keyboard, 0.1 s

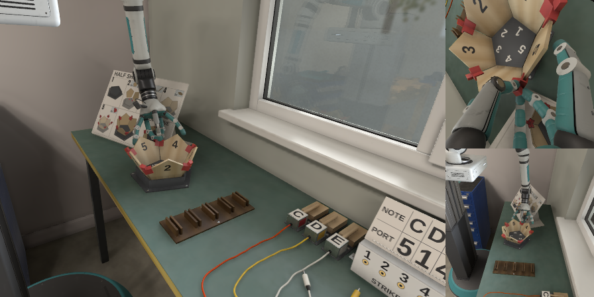R -215 392 963, 30 84 -45, -27 53 81, 5, tips 0 -13 146, 89 -29 145, 5 8 144, -4 8 145, -89 -29 145. Base. Camera 486, 3 40 92, 100 -7 0

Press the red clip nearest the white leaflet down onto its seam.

> a1 r2 s1 i1 z6
